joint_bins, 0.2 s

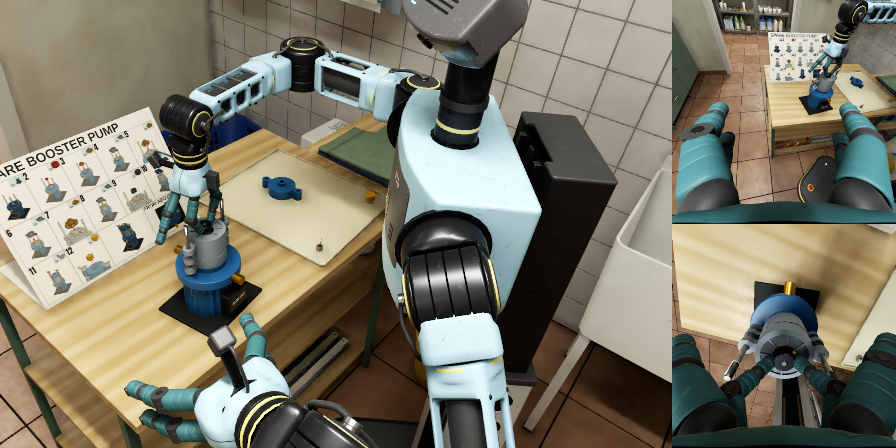R joints 90 40 -91 101 -91 88 -11, 475 -137 998, 0 0 -100, -32 -95 0, 112, tips 18 -92 116, 19 93 115, -19 18 130, -19 -18 130. L joints -20 40 66 132 -65 92 -116, 339 335 1182, 59 -68 -43, -73 -68 8, 112, tips 19 66 131, 19 -66 131, -19 -66 131, -19 66 131. Torso joints 742. Base. Camera 220 686 1670, -1 -78 -62, -100 -4 8

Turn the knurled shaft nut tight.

129 134 126 134 130 127 218 255 128 128 128 128 128 128 128 128 128 128 128 128 128 128 128 128 128 128 128 255 128 128 128 128 128 128 128 128 128 128 128 128 128 128 128 128
